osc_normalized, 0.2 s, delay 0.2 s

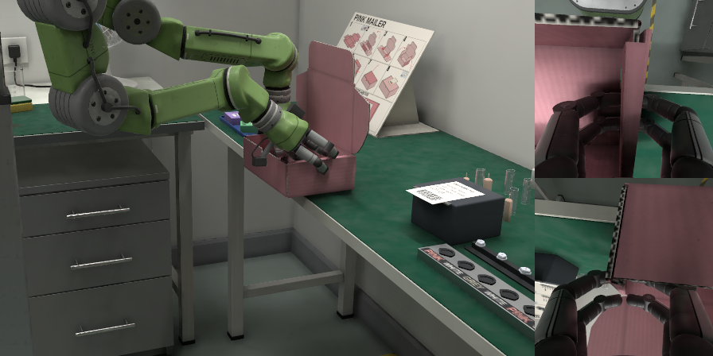R 522 -113 819, 76 -9 -64, -1 99 -15, 7, tips 19 -12 131, 18 12 131, -18 11 131, -18 -10 130. L 508 109 751, 1 0 -100, -3 100 0, 3, tips 18 11 128, 18 -9 128, -18 -9 128, -18 10 129. Base. Camera -136 -1403 1281, 36 87 -32, 93 -38 2

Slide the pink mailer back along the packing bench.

[0.000, 0.000, 0.000, 0.000, 0.000, 0.000, 1.00, 0.000, 0.024, -0.011, 0.000, -0.037, -0.007, 0.000, -0.004, -0.011, 0.000, 0.006, -0.011, 0.000, 0.000, 0.000, 0.000, 0.000, 0.000, 1.00, 0.000, 0.000, 0.000, 0.000, 0.000, 0.000, 0.000, 0.000, 0.000, 0.000, 0.000, 0.000, 0.000, 0.000, 0.000]
